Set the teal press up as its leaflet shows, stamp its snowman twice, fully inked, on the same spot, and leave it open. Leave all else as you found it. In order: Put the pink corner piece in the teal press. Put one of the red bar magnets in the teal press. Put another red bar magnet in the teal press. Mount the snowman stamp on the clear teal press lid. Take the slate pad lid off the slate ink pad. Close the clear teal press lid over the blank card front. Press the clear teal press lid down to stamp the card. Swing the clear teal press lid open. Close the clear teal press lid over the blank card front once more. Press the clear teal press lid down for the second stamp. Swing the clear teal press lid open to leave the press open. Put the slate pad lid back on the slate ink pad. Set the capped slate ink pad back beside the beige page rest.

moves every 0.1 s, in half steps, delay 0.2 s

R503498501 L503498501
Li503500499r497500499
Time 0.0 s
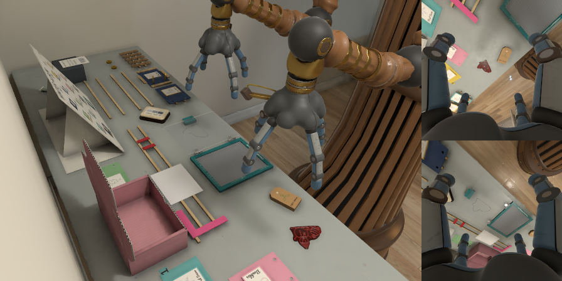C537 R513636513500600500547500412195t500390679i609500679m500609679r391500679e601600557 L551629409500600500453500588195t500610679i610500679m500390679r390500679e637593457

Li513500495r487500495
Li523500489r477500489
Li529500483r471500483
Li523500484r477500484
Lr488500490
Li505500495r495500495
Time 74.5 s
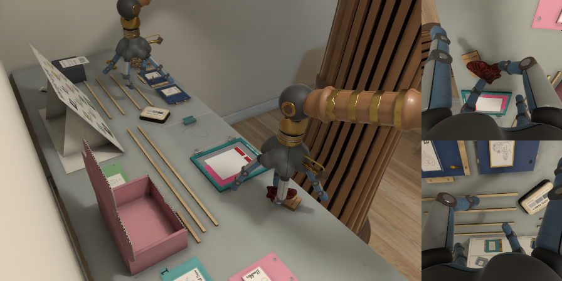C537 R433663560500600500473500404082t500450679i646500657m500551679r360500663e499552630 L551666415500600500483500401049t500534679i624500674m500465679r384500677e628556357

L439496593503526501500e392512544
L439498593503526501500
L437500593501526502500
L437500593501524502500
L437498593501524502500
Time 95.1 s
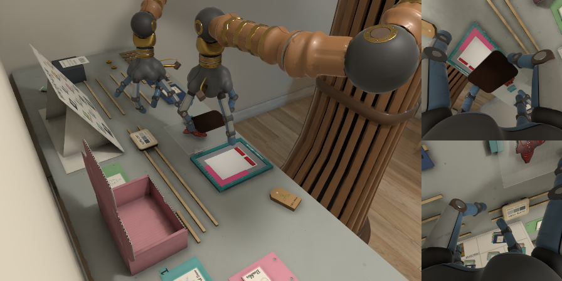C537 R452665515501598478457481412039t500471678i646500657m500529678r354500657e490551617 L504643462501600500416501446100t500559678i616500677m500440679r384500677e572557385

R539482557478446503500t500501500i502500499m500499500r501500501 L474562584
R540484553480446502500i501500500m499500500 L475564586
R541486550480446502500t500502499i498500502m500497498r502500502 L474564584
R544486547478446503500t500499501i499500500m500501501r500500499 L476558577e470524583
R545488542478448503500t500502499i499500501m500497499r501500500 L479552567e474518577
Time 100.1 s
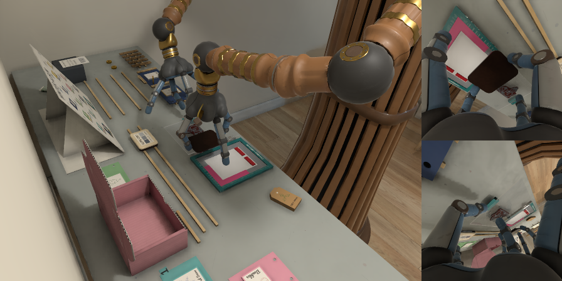C537 R483670525529585455546447429034t500473679i646500658m500527679r354500657e511562636 L503665466499600500416500446100t500559678i616500677m499440678r384500677e573566390

L529474386e559470442
L529474386e560470445
L529476386e562470449
L529476386e561470454
L529476386e560468458
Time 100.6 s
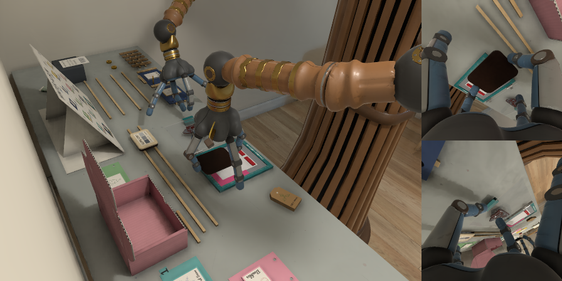C537 R484671524528585455546447429034t500473679i646500658m500527679r354500657e511563636 L511657431500600500416500446100t500559678i616500677m500440679r384500677e592558371

L529474386e558468463
L529474386e557468467
L529476386e554472472
L529476386e551472476
L528476390e546474479
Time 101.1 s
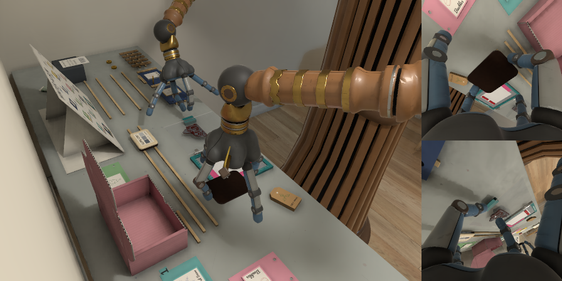C537 R484671524528585455546447429034t500473679i646500658m500527679r354500657e511563636 L519651400500600500416500446100t500559678i616500677m500440679r384500677e610549359

L526476397e541476483
L522480416e530482488
L516484438e519488494
L510492465e508494498
L505496488
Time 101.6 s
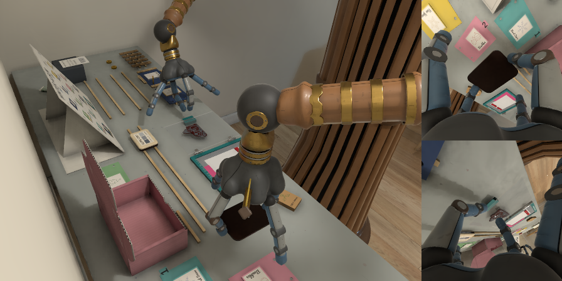C537 R485671524528585455546447429034t500473679i646500658m500527679r354500657e511563636 L525645372500600500416500446100t500559678i616500677m500440679r384500677e623542353

hold
hold
hold
R508514493
R512530486
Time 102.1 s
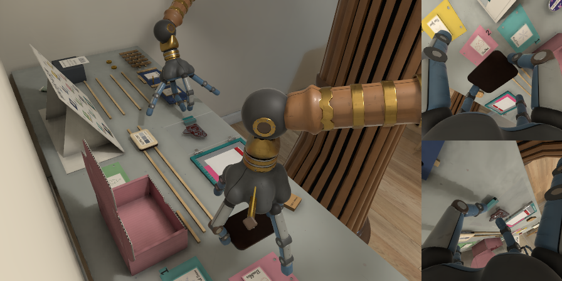C537 R484671524528585455546447429034t500473679i646500658m500527679r354500657e511563636 L526644367500600500416500446100t500559678i616500677m500440679r384500677e625541353

R512532484
R509526489e492514482
R509516489
R513506488
R511500488
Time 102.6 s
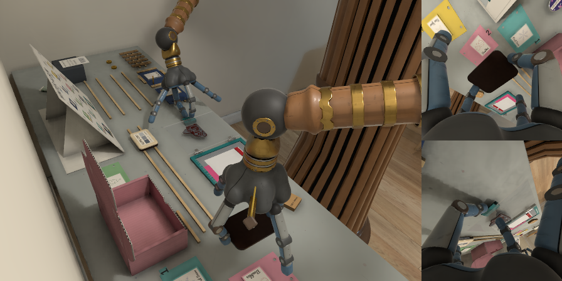C537 R486677521529585455546447429034t500473679i646500658m500527679r354500657e510567632 L526644367500600500416500446100t500559678i616500677m500440679r384500677e625541353

R511498488
R508486491
R505472496
R503454497
R506440494t500501499
